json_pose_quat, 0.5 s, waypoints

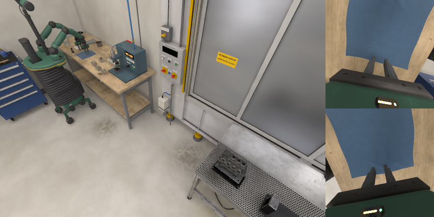R 554 -70 148, 0 0 -100, 100 -2 0, 29. L 559 134 149, 0 -1 -100, -100 2 0, 29. Base. Camera -597 -2627 1442, 53 44 -72, 63 -77 -1
{"right": {"position": [0.554, -0.070, 0.148], "rotation": [0.000, 0.716, 0.699, -0.001], "gripper": 0.029}, "left": {"position": [0.559, 0.134, 0.149], "rotation": [0.002, 0.700, -0.714, 0.002], "gripper": 0.029}, "base": [0.000, 0.000, 0.000]}

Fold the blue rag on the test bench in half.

{"right": {"position": [0.554, -0.074, 0.116], "rotation": [0.000, 0.719, 0.695, -0.002]}, "left": {"position": [0.561, 0.131, 0.115], "rotation": [-0.001, 0.695, -0.719, 0.002]}}
